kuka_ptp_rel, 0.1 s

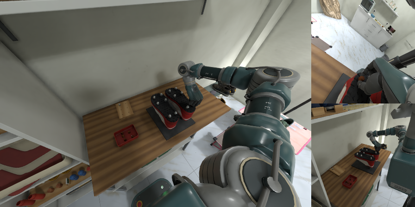R joints 96 76 -110 91 -80 112 15, 365 -451 192, 0 0 -100, -100 0 0, 4, tips 16 33 124, 16 59 125, 6 44 67, -10 40 59, -21 39 54. Torso joints 723. Base. Head -30 49. Camera 120 -45 681, 57 -33 -76, -50 -87 0

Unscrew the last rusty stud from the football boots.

PTP_REL {A1 0.12, A2 0.91, A3 -0.04, A4 4.50, A5 -6.42, A6 0.00, A7 -8.54}
GRIP(0.0)
SET_middle({middle_x 0.0, middle_y 0.1, middle_z -0.9})
SET_little({little_x -0.4, little_y 1.1, little_z -1.5})
